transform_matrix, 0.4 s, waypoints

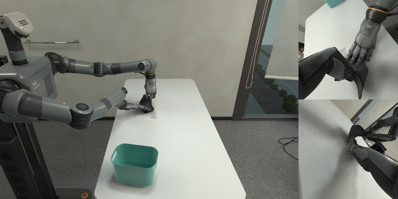R 550 198 -23, 22 -3 -98, 78 60 16, 28, tips 58 103 74, 33 143 96, 6 152 101, -22 144 97. L 632 281 85, -12 41 -91, -23 88 42, 0, tips 15 -37 124, 23 -46 123, 6 -48 125, -13 -48 121. Camera 659 -917 711, -1 88 -47, 100 1 -1
right matrix: -0.581 0.784 0.216 0.550 0.800 0.600 -0.025 0.198 -0.149 0.159 -0.976 -0.023; gripper: 0.028; thumb: 0.058 0.103 0.074; index: 0.033 0.143 0.096; middle: 0.006 0.152 0.101; ring: -0.022 0.144 0.097
left matrix: -0.966 -0.231 -0.119 0.632 -0.259 0.875 0.408 0.281 0.010 0.425 -0.905 0.085; gripper: 0.000; thumb: 0.015 -0.037 0.124; index: 0.023 -0.046 0.123; middle: 0.006 -0.048 0.125; ring: -0.013 -0.048 0.121

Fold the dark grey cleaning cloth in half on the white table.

right matrix: -0.582 0.786 0.206 0.550 0.799 0.601 -0.035 0.197 -0.152 0.144 -0.978 -0.023; gripper: 0.026; index: 0.033 0.140 0.099; middle: 0.006 0.152 0.103
left matrix: -0.966 -0.196 -0.167 0.643 -0.257 0.764 0.592 0.242 0.011 0.615 -0.788 0.062; thumb: 0.021 -0.070 0.107; index: 0.022 -0.029 0.115; middle: 0.006 -0.037 0.119
